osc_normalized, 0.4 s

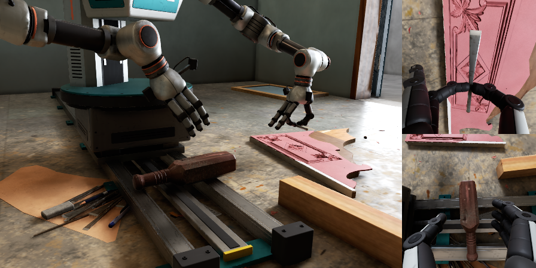R 335 -220 203, 32 42 -85, 80 -61 0, 87, tips 0 -53 145, 23 51 147, 0 51 147, -23 51 147. L 519 275 99, -8 -8 -99, 71 70 -11, 1, tips 0 13 128, 23 -89 140, 0 -6 130, -23 -89 140. Base. Camera 741 -1034 407, -40 88 -25, 91 41 1

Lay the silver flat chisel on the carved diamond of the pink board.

[0.000, 0.000, 0.000, 0.000, 0.000, 0.000, -0.39, 0.000, 0.000, 0.000, 0.000, 0.000, 0.000, 0.000, 0.000, 0.000, 0.000, 0.000, 0.000, 0.078, -0.058, -0.337, -0.062, 0.071, -0.008, 1.00, 0.000, 0.000, 0.000, 0.000, 0.000, 0.000, 0.000, 0.000, 0.000, 0.000, 0.000, 0.000, 0.000, 0.000, 0.000]
